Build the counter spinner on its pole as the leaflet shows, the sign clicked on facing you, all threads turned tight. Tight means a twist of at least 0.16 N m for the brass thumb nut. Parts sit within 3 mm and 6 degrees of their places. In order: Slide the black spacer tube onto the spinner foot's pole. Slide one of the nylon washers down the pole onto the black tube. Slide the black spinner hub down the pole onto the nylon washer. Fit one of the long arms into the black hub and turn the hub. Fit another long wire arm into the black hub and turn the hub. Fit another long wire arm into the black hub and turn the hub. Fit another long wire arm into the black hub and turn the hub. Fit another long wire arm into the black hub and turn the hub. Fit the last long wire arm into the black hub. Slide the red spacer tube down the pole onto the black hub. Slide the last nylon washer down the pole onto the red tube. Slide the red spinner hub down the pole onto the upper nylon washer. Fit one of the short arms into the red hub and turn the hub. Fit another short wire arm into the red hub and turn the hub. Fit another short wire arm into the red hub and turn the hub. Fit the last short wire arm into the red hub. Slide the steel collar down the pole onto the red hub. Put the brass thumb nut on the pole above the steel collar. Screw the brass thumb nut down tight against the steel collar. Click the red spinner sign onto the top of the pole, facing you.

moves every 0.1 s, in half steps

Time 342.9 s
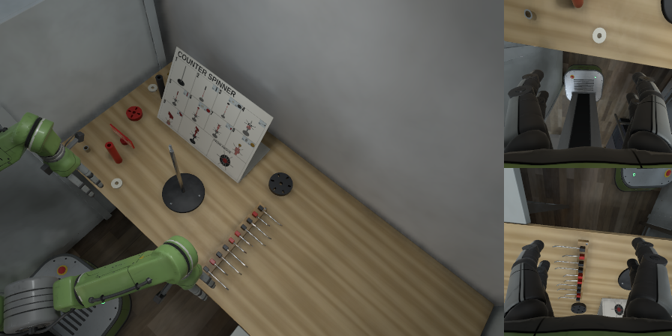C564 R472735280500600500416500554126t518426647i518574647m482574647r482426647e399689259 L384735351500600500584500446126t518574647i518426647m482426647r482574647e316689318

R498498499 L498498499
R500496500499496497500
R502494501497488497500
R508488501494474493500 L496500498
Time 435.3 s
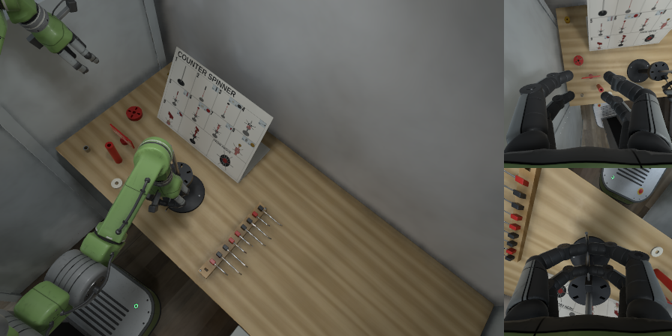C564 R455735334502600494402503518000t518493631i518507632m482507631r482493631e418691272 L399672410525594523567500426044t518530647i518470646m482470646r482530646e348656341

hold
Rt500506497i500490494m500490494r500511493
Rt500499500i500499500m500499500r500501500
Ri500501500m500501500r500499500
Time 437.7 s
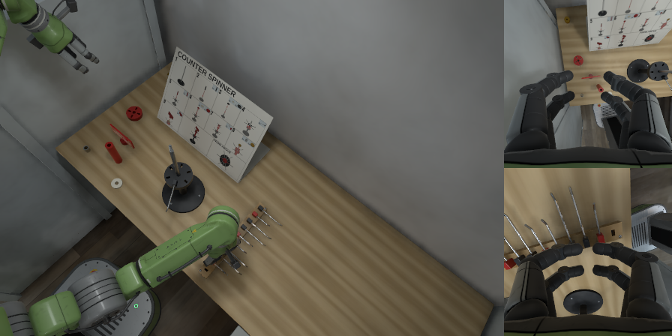C564 R493755301496600496419494442013t518486630i518514631m482514630r482486630e431692261 L399672410525594523567500426044t518530647i518470646m482470646r482530646e348656341

R550538451509464495500
R536524465506476496500
R522512479503484497500
R509504489
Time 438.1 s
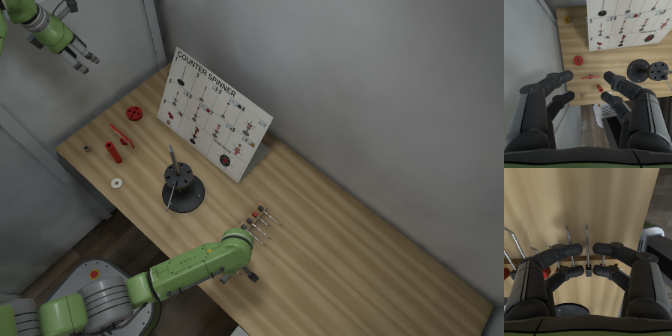C564 R503763292498600500435499424013t518486630i518514631m482514630r482486630e434693259 L399672410525594523567500426044t518530647i518470646m482470646r482530646e348656341

Re498488499
R498498499501500498500
hold
hold
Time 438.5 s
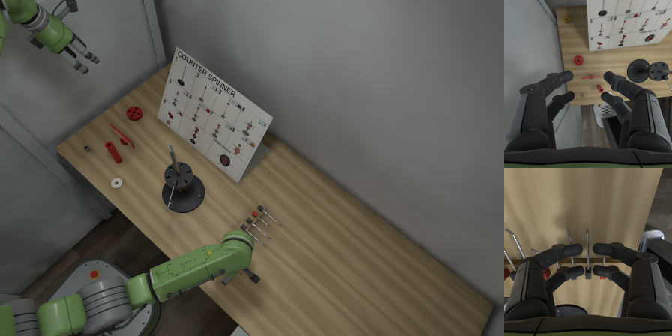C564 R504763291499600501436500423013t518486630i518514631m482514630r482486630e434693259 L399672410525594523567500426044t518530647i518470646m482470646r482530646e348656341

R497502501
R497508501502500501500
R497516501505502504500
R498524499505502504500
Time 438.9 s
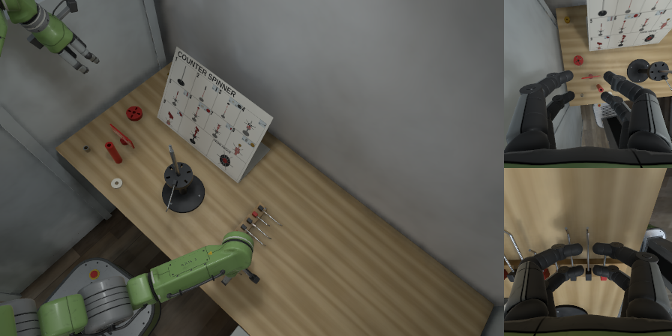C564 R503765292498600502436500423013t518486630i518514631m482514630r482486630e435693259 L399672410525594523567500426044t518530647i518470646m482470646r482530646e348656341

R498524499
R498522499
R498516499
R498510499
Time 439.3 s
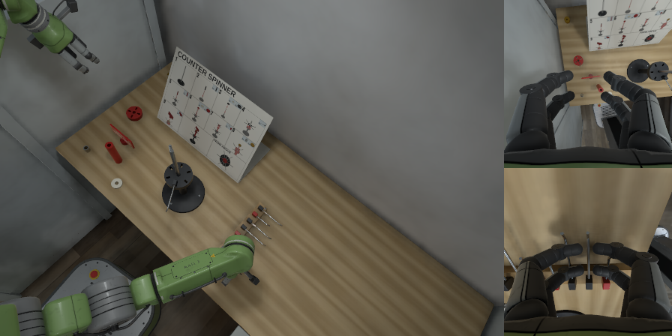C564 R503770292496600503435500424013t518486630i518514631m482514630r482486630e436694259 L399672410525594523567500426044t518530647i518470646m482470646r482530646e348656341

hold
R496502498
hold
hold
